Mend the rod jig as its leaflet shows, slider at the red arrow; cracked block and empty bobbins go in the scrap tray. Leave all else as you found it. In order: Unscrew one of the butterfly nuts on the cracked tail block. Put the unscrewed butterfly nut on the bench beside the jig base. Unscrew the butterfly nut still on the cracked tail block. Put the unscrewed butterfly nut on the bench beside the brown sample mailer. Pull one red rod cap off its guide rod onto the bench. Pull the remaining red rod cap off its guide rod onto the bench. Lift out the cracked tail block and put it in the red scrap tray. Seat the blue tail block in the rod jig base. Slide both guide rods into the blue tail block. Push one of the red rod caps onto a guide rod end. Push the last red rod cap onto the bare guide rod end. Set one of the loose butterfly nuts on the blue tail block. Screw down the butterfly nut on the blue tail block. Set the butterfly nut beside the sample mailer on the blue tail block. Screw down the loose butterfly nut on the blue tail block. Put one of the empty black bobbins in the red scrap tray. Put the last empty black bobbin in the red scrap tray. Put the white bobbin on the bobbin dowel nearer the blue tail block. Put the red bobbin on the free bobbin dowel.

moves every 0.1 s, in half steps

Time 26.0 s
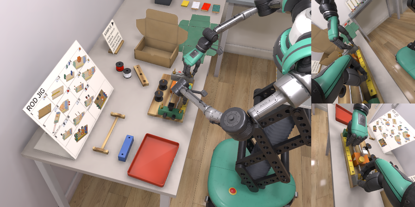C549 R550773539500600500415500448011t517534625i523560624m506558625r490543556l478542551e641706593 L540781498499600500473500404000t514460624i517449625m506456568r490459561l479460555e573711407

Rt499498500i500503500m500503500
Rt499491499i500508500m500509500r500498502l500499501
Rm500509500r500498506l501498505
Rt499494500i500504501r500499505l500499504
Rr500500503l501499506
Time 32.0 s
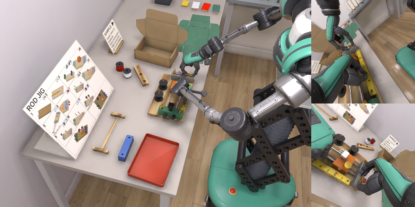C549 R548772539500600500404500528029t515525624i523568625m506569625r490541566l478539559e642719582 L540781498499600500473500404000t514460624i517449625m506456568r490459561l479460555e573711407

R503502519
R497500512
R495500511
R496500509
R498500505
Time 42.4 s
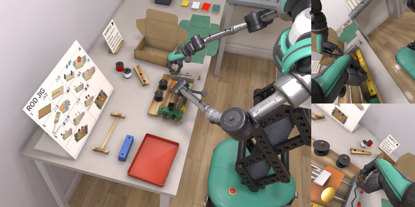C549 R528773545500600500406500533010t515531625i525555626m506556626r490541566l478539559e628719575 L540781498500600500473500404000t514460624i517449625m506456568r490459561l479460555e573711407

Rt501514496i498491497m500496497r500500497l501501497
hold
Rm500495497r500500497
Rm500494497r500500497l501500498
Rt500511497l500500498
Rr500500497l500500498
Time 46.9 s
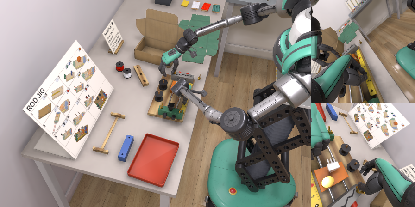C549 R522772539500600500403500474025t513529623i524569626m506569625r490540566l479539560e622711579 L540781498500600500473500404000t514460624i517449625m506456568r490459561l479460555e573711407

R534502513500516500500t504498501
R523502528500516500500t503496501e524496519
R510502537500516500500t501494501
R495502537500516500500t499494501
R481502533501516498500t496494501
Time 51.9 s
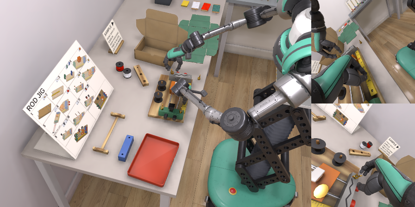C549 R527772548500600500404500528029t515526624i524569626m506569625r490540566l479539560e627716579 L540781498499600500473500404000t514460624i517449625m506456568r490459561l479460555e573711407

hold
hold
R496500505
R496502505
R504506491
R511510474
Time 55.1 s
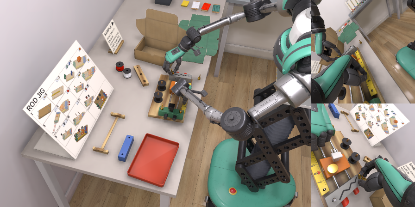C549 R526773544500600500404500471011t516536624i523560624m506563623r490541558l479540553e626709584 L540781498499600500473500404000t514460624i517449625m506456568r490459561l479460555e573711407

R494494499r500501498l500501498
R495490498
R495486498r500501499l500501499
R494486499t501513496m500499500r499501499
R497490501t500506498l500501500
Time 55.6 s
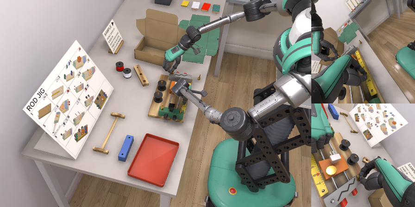C549 R526771544500600500404500471000t516547620i523558623m506562623r490542556l478541551e625709584 L540781498499600500473500404000t514460624i517449625m506456568r490459561l479460555e573711407

R498494499t500502500r500501500
Rt499493504i501501502m500499502r500498510l501498508
R500500500m500499502
Rt499496502i500499501m500498501
Rt500501500i500496500m500495500 L500500500
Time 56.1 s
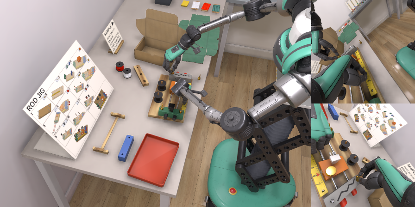C549 R526770544500600500404500472004t515541624i524559625m506561625r490540565l479539559e625708584 L540781498499600500473500404000t514460624i517449625m506456568r490459561l479460555e573711407

Rt500502500i500495500l500500501
Ri500496500m500495500
Ri500495500m500495500
Ri500495500m500495500
Ri500499500m500499500
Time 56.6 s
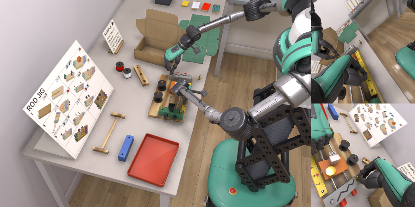C549 R525770544500600500404500472000t515542624i525553626m506554626r490540566l479539560e626708584 L540781498500600500473500404000t514460624i517449625m506456568r490459561l479460555e573711407

Rt500505498i499498498m500498498r500500499l500500499
Rt501511496i498496497m499496497r500500497l501500497
Rt501512495i498494497m499495497
Rt500502500i499499500m500499500r500500497l501501497 Li501504499
Rm501500500r500500497l500500498
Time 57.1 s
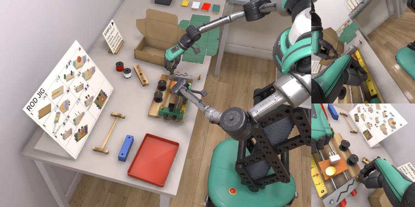C549 R526770544500600500404500472000t515545624i523554625m506554625r490540563l479540556e626708584 L540781498500600500473500404000t514460624i517448626m506456568r490459561l479460555e573711407

Rt501501500l500500498
Ri500498499m500499499r500501498l500501498 Li501505498
Rl500501499 Li500505498
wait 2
Rm500499500
Rt500495500i500504500m500504500r500500502l500500502
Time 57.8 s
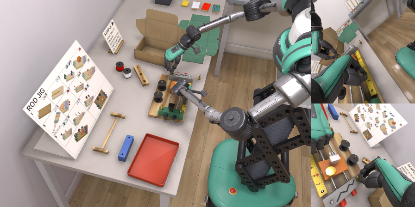C549 R526770544500600500404500472000t515544624i524554625m506554625r490541560l478541554e626708584 L540781498500600500473500404000t514460624i517449625m506456568r490459561l479460555e573711407

Rt500486501i501511501m500511501r500501503
Rt500481501i502514501m500514501r500500504
Ri500511500r500500502l500500502 Li501504499
Rm500505500r500500502
Rr500500502
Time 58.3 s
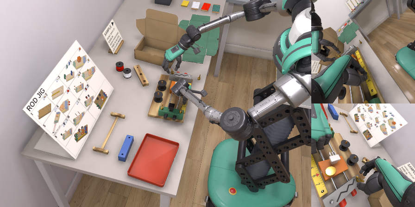C549 R526770544500600500404500472028t515525625i524568625m507568626r490541565l478540558e626708584 L540781498500600500473500404000t514460624i517448626m506456568r490459561l479460555e573711407

Rl500500501 Li501505498
Rr500499501
Li500505498
R500502500l501499501
R500508500
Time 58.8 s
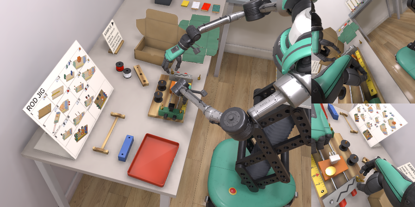C549 R526771544500600500404500472029t515525625i524568625m507569625r490540566l478540559e626708584 L540781498500600500473500404000t514460624i517449625m506456568r490459561l479460555e573711407

R500512500
R500512500
R500510500
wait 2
Li501504499
hold
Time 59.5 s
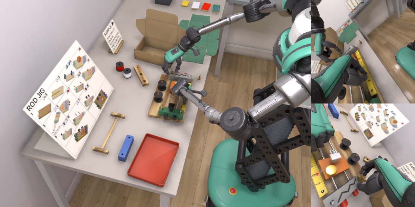C549 R525773544500600500404500472029t515525625i524568625m507569625r490540566l479539559e625709583 L540781498500600500473500404000t514460624i517448625m506456568r490459561l479460555e573711407

R500500500 L500502500
L500508500i501505498
L503512499
L503512499i500505498
hold
hold
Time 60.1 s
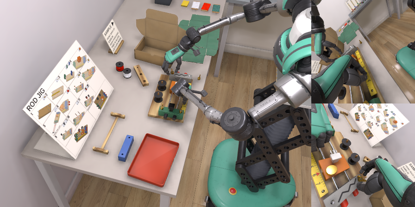C549 R526773544500600500404500472029t515525625i524568625m507569625r490540566l479539559e625709583 L540781498499600500473500404000t514460624i517449625m506456568r490459561l479460555e573711408

R490496507
R484490512
R474492515500504500500
R468498512500510500500
R468500499500512500500
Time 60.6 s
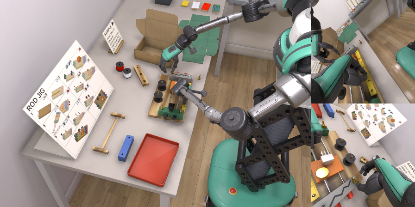C549 R521772546500600500403500475031t516523625i524568625m507569625r490540566l479539559e622709581 L540781498499600500473500404000t514460624i517449625m506456568r490459561l479460555e573711408

R470500489500510500500t499502499
R477500479500510500500
R489500471500510500500t500505499
R505500469500512500500t502506499
R517500472500512500500t504506499
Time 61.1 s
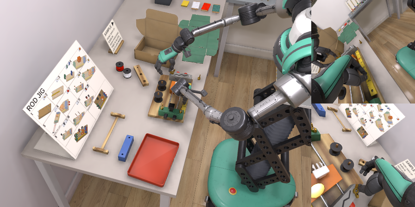C549 R517772542500600500401500485030t511524624i524568625m507569625r490540566l479539559e619710577 L540781498499600500473500404000t514460624i517449625m506456568r490459561l479460555e573711408

R525500483500510500500t506504500
R532502497500510500500
R531502514500510500500t503497501
R523502528500512500500t502495501
R509502534500512500500t500494501
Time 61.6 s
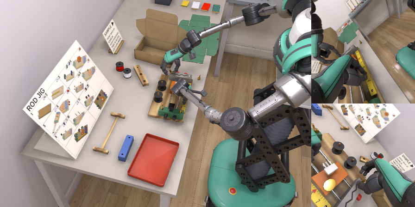C549 R524771542500600500400500495024t519529624i524569625m507569625r490540566l479539559e625712580 L540781498499600500473500404000t514460624i517449625m506456568r490459561l479460555e573711408

R496502535500510500500t498494501
R483502530501510498500t496495501
R472500523501510498500t494496501
R467498510500510500500t494499500
R467498494501510503500t495503499
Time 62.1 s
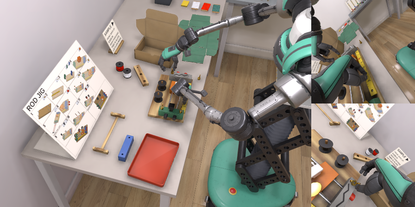C549 R520772548501600500400501505035t516519625i524569625m507569625r490540566l479539559e622712579 L540781498499600500473500404000t514460624i517449625m506456568r490459561l479460555e573711408

R473500482502510501500t497505499
R483500473500510500500t499507499
R498500469500510500500t502508499e492504488
R514500469500512500500e502506496
R523500482500512500500t503501500
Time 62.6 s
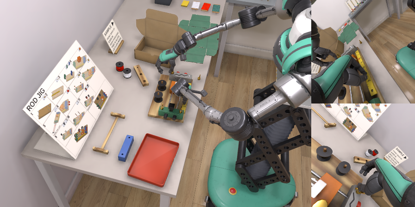C549 R518771542500600500401500515028t513526624i524569625m507569625r490540566l479539559e619713575 L540781498499600500473500404000t514460624i517449625m506456568r490459561l479460555e573711408

R530502496500510500500
R530500511500510500500
R524500519500510500500
R515502522t500499500
R504500521
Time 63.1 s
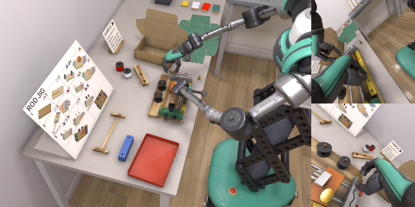C549 R525771543500600500403500523028t515525624i524569625m507569625r490540566l479539559e625715578 L540781498499600500473500404000t514460624i517449625m506456568r490459561l479460555e573711408

R499500517
R496502514
R495502511
hold
R504506491
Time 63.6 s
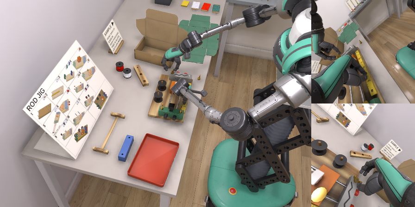C549 R524771547500600500403500523029t515525624i524569625m507569625r490540566l479539559e625714579 L540781498499600500473500404000t514460624i517449625m506456568r490459561l479460555e573711408

R512510477
R510508478
hold
R498500499
hold
hold
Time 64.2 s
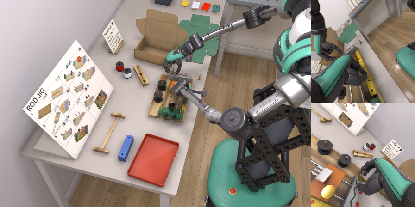C549 R526773544500600500403500523029t515525624i524569625m507569625r490540566l479539559e626715578 L540781498499600500473500404000t514460624i517449625m506456568r490459561l479460555e573711408

hold
R499502502500506500500t500504500i500496500m500495500
R499502502500514500500
R497502501500520500500t500504500i500496500m500495500
R497500501500522500500t500504500i500496500m500494500
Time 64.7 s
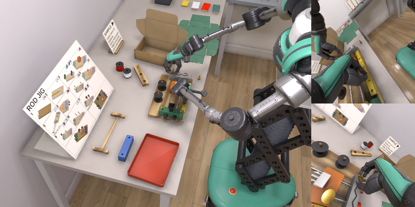C549 R526773544500600500406500534020t515529624i524564625m506563625r490540566l479539559e625716577 L540781498499600500473500404000t514460624i517449625m506456568r490459561l479460555e573711408

R499502502500520500500t500504500i500496500m500495500
R500502500500514500500i500496500m500494500
R498502499501508498500t500504500i500495500m500494500
Rt500504500i500495500m500494500
Rt500499500i500495500m500500499
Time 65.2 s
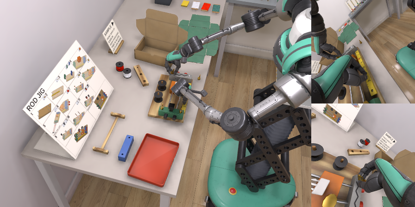C549 R526773544500600500409500542010t515532625i524557625m507556627r490540566l479539559e624717574 L540781498499600500473500404000t514460624i517449625m506456568r490459561l479460555e573711408

Ri500495500
Rt500502500i500498500m500498499
Rt500508498i499499499m499494499r500500499
Rt501511497i499498498m499493498r500500497l500500497
R499500502t501512496i499497498
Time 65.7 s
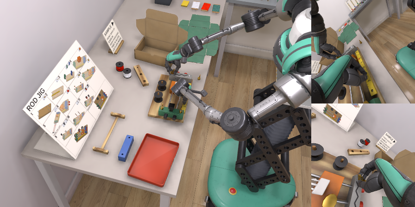C549 R526773544500600500409500542008t516533624i524556625m506555626r490540564l479540557e624717574 L540781498499600500473500404000t514460624i517449625m506456568r490459561l479460555e573711408

R499498502i499495498r500500497l501500497
R499496502t500510497m500494497r500500497l501501498
R499492502l501501498
R498490499r500500497l500500498
R498490499l500500498
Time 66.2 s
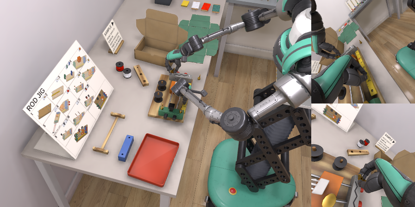C549 R526771544500600500409500542007t516533624i524556625m506555626r490540560l479540554e624717575 L540781498499600500473500404000t514460624i517449625m506456568r490459561l479460555e573711408

R498490499r500501497l500500498
R497492501
Rr500501498l500501498
R499500502
hold
Rr499501499
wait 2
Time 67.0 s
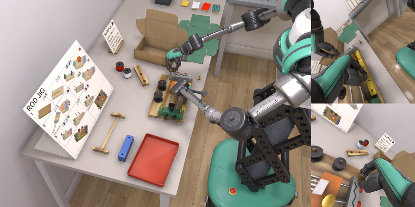C549 R526770544500600500409500542007t516533624i524556625m506555626r490542557l478541551e624717575 L540781498499600500473500404000t514460624i517449625m506456568r490459561l479460555e573711408

R498502499r500502499
hold
hold
hold
R496492505
R488482512500498500500
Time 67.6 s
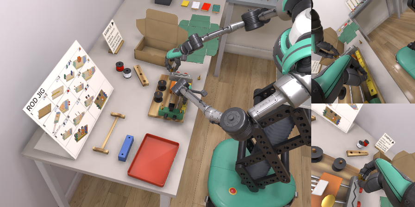C549 R525769545500600500409500542007t516533624i524556625m506555626r490543556l478541551e624717575 L540781498499600500473500404000t514460624i517449625m506456568r490459561l479460555e573711408

R471484531500494500500e487480510
R455496548500488500500e482476507
R447514555500486500500e478480499
R445532555498484499500t499512497i498494498m499492496
R457556544500484500500t499513496i498493498
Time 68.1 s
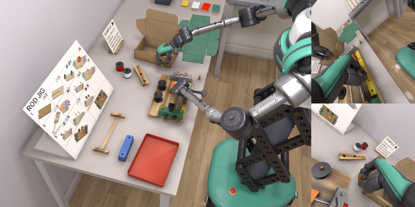C549 R513772557501600500405501531007t515533624i524556625m506555625r490543556l478541551e618712575 L540781498499600500473500404000t514460624i517449625m506456568r490459561l479460555e573711408

R468572532499484502500t500514496
R480572520499488502500m500492496
R488556512499492502500
R495540507
R499526502
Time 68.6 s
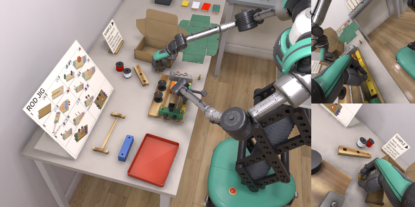C549 R509787562500600499403500523007t515533624i524556625m506555625r490543556l478541551e614713568 L540781498499600500473500404000t514460624i517449625m506456568r490459561l479460555e573711408

Rt500512497i499495498
R498504499t500510497i499496498m500494497
hold
hold
R500502500 L498500499
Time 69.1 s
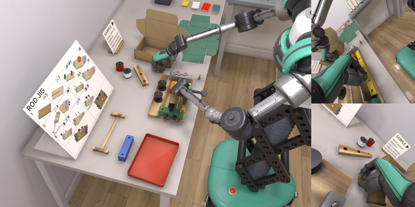C549 R509788561500600500403500523007t515533624i523556625m507555625r490543556l478541551e613713567 L540781498499600500473500404000t514460624i517449625m506456568r490459561l479460555e573711408

hold
hold
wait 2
Rt500507498i500497499m500496498 Lm500500501
Rt500502500i500499500m500499500 Lt501501499i500498500m500500502r500500501l500500502
Rt500499500i500501500m500501500 Lt501510500i499489501m500500505r500501503l501501503
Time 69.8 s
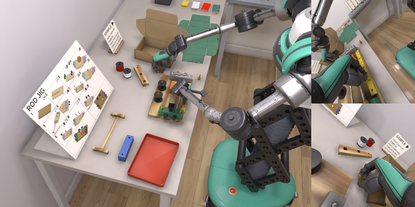C549 R509788561500600499403500523009t515532625i524556625m507555625r490543556l478541551e613713568 L539781498500600500473500404000t514461624i517448625m506456569r490459561l478460556e573711408

Rt500499500i500502500m500501500 Lt501514500i499484500m500500506r500501505l501502503
Rt500498500i500502500m500502500 Li498484500r500501503l500501503
Rt500497500i500503500m500503500 Li499486499r500500502
Rt500493500i500507500m500510500r500499502l500499502 Li499491499
Rt500490499i500509500m500514499r500498505l501497503 Li499496500
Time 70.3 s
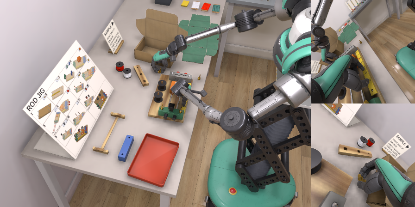C549 R509788561500600499403500523019t515528624i524562625m507562625r490543557l478541552e613713568 L539781498500600500473500404016t515473624i515428624m506456575r490460566l478462559e573711408

Rt500490499m499514499r500499503l500498505 Lt500501500i500502501
Rt499493500i500505501m499507500r500498506 Li500504501
Rt500501501i500504501m500500501r500499505l500500502 Li500501500
Rt500504501i500504501m500497501r500499505l501500502 Lt500496499i500503499m500500499r500500499l501499499
Rt500505500i500504500m500497500r500500502 Lm500500497r500499498l501499498
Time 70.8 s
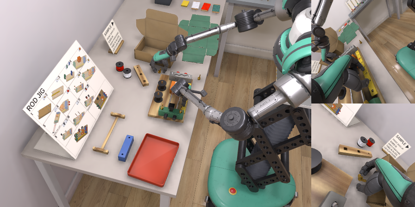C549 R509788561500600499403500523031t515523625i524568625m506570625r490540565l479539557e614714568 L540781498500600500473500404014t515472624i515431625m506456574r490460565l479461559e573711408

Rm500498500r500500502l501500502 Lr500500497l501499498
Rl500500502 Li500501500m500500497r500500497l500500498
Rt500502500 Lt500499500m500500497r500500497l500500498
Rt500507499i500497500m500498499r500500499l500501500 Lm500500497r500499498
Rt501511497i499494499m500495498r500500497l501501498 Ll500499499
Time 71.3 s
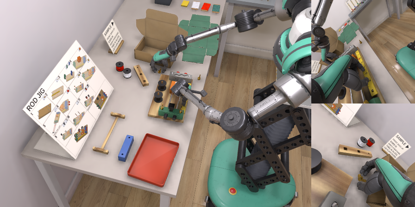C549 R509788561500600499403500523024t515529624i524569625m506567625r490540566l479539559e614714568 L540781498500600500473500404011t515470623i515432625m506456569r490459561l479460556e573711408

R500496500t501511497 L500496500i500501500
R500484500t500494501i500501500m500502501r500500501l500500501 L502482501t500505501i500500501m500500506r500501505l500501504
R505468498 L502468496501494498500
R521456492496500500500t499491502 L496460489500480496500t500504501r500501503l501501503
R541456485490500502500 L491458485500468496500r500500501
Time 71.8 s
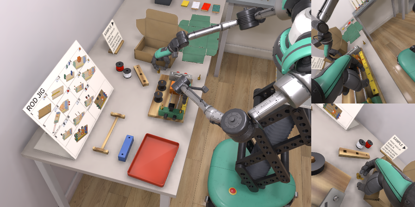C549 R512781560500600497403500523027t515526624i523568625m506568625r490540566l478539559e617713572 L539774497502600500482501402015t515474624i515432626m506456574r490460565l479461559e573709404

R559464476488500503500 L490458483500464496500
R569474471486500503500 L491462481501462494500
R569478471486500503500 L490464483501462494500
R561482476486500503500 L490466483499462493500
R545486483488500501500 L488466482499462493500
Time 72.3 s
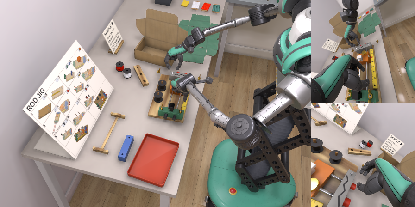C549 R529774553496599486403500523028t515525624i523568625m506568625r490540566l478539559e633715583 L536764492507600502518500402016t515475625i515432626m506456574r490460566l479461559e575705395

R529492489491500500500 L487472479501462494500
R514496493 L484484471501462494500
L482494466502462495500
L480500465502464495500e513488471
Re496494505 L479500463502464495500
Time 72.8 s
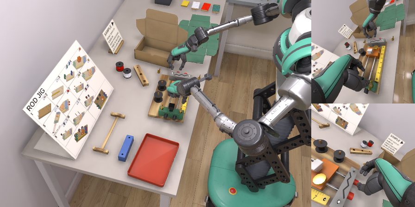C549 R532773552496598483403500523028t515525624i523568625m506568625r490540566l478539559e637715585 L532761484511599507551500414016t515475625i515432626m506456574r490460566l479461559e578702387

L479500463504462495500
L481500463504462495500
L483500464504462495500
L482502466504462495500
R500500500 L484510471504462495500
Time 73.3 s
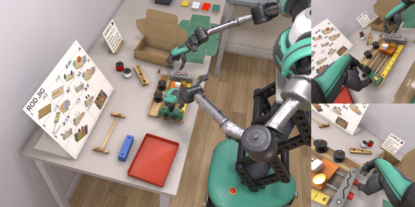C549 R532773552496598483403500523028t515525624i523568625m506568625r490540566l478539559e637714585 L527761475512598515578501437016t515475625i515432626m506456574r490460566l479461559e583700380

L491520481503462497500
L496530489503462497500
L501536498505462498500
L501538498505464498500
L503536499505468498500
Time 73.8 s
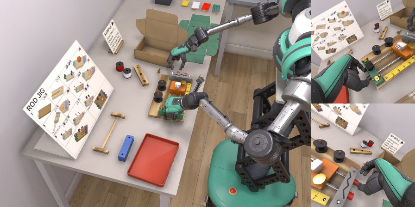C549 R532773552496598483403500523028t515525624i523568625m506568625r490540566l478539559e637714585 L526769473508597522593500464016t515475625i515432626m506456574r490460566l479461559e588706380

L501528498503474499500
L502518501503482499500
hold
hold
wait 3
R502498501 L500500500
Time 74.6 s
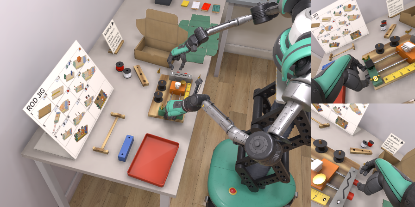C549 R532773552496598483403500523028t515525624i523568625m506568625r490540566l478539559e637714585 L526773473506597525597500478016t515475625i515432626m506456574r490460566l479461559e590710382

hold
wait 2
Rt500498501i500503502m500499499
Rt500489502i499512503m499488492
Rt500478502i496526502m499478475
Rt500473500i495530498m500479461
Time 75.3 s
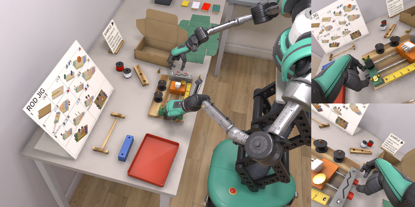C549 R532773552496598483403500523039t515515626i522582628m505555614r490540566l478539559e637714586 L526773473506597525597500477016t515475625i515432626m506456574r490460566l479461559e590710382

Rt500474497i493521496m501489462
Rt500483496i495512496m501499478
Rm500499490
Rm500499496
hold
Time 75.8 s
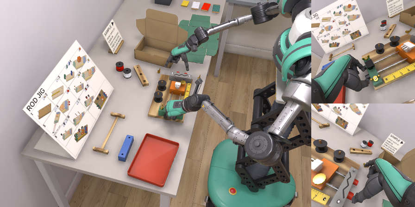C549 R532773552496598483403500523071t515488623i515605624m506543576r490540566l478539559e637714586 L526773473506597525597500477016t515475625i515432626m506456574r490460566l479461559e590710382

hold
R506500496t500510502i500490502
R513500495497500501500t500516502i500484502
R516500494t500516501i500484501
R516498494497500501500t500512500i500488500
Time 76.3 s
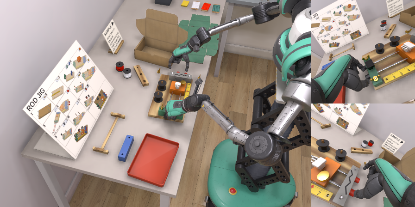C549 R534773551495598482403500523047t515504625i515589625m506543575r490540566l478539559e639714586 L526773473506597525597500477016t515475625i515432626m506456574r490460566l479461559e590710382

R521500492496500500500t500511500i500489500
R525500489493500501500t500513500i500488500
R526500490493500501500t500513500i500488500
R526500490t500510500i500488500
R521500492496500500500t500509500i500495500
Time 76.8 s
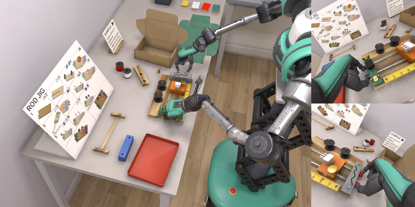C549 R541773548495597477403500523021t515521625i515571626m506543574r490540566l478539559e644714588 L526773473506597525597500477016t515475625i515432626m506456574r490460566l479461559e590710382

R515500496t500502500i500495500
R511498494497500501500t500503500
R511500496497500501500t500502499i500495499
R507500499t501508498i501491498m500500498r500500498l501500499
Rt500501500i499500500m500501500r500499500l500500501
